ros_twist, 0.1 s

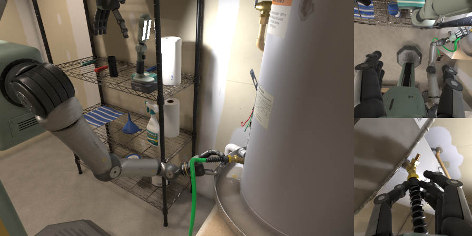R 569 -540 711, 51 -80 30, 59 59 56, 17, tips 0 -15 144, 23 31 147, 0 19 147, -23 11 142. L 483 -46 1213, 0 0 -100, 0 -100 0, 126, tips 0 76 145, 23 -74 147, 0 -74 147, -23 -74 147. Camera -194 -815 1355, 73 49 -48, 55 -83 0

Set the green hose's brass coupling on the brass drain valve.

right_twist: {linear: {x: 0.005, y: 0.003, z: 0.011}, angular: {x: 0.36, y: -0.43, z: 0.02}}
right_gripper: {position: 0.002}
right_thumb: {thumb_x: 0.000, thumb_y: 0.000, thumb_z: 0.000}
right_index: {index_x: 0.000, index_y: 0.000, index_z: 0.000}
right_middle: {middle_x: 0.000, middle_y: 0.000, middle_z: 0.000}
right_ring: {ring_x: 0.000, ring_y: 0.000, ring_z: 0.000}
left_twist: {linear: {x: 0.000, y: 0.000, z: 0.000}, angular: {x: 0.00, y: 0.00, z: 0.00}}
left_gripper: {position: 0.126}
left_thumb: {thumb_x: 0.000, thumb_y: 0.000, thumb_z: 0.000}
left_index: {index_x: 0.000, index_y: 0.000, index_z: 0.000}
left_middle: {middle_x: 0.000, middle_y: 0.000, middle_z: 0.000}
left_ring: {ring_x: 0.000, ring_y: 0.000, ring_z: 0.000}
